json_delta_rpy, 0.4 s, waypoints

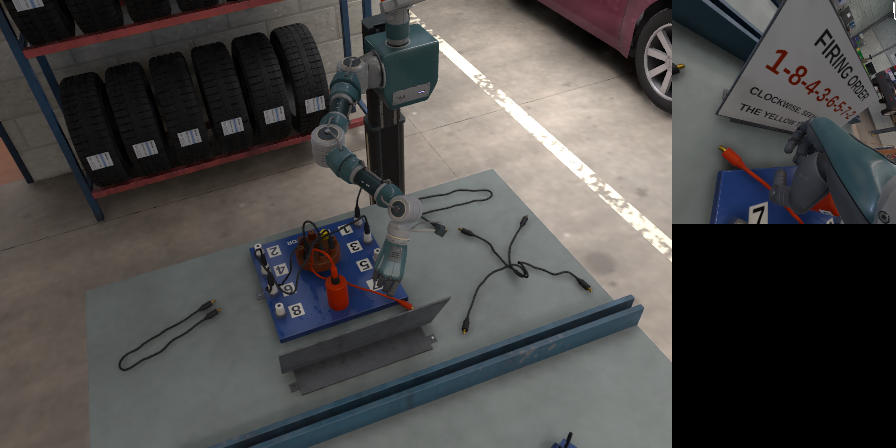R 716 -332 74, -16 -18 -97, 85 -53 -4, 14, tips 18 27 107, 17 67 108, 6 44 75, -10 40 66, -21 39 60. Base. Camera 1683 -717 1283, -71 19 -68, 34 94 -9

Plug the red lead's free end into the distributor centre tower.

{"arm": {"position": {"x": 10.1, "y": 30.5, "z": -16.6}, "rotation": {"roll": 19.9, "pitch": 1.1, "yaw": -16.7}, "grip": 0.15, "thumb": {"thumb_x": -0.2, "thumb_y": -0.4, "thumb_z": -0.2}, "index": {"index_x": -0.1, "index_y": 0.8, "index_z": -0.2}, "middle": {"middle_x": 0.0, "middle_y": -0.1, "middle_z": 0.2}, "ring": {"ring_x": 0.0, "ring_y": -0.2, "ring_z": 0.3}, "little": {"little_x": 0.3, "little_y": 0.0, "little_z": 0.1}}, "base": {"forward": -0.1, "left": 0.0, "turn_left": 0.0}}
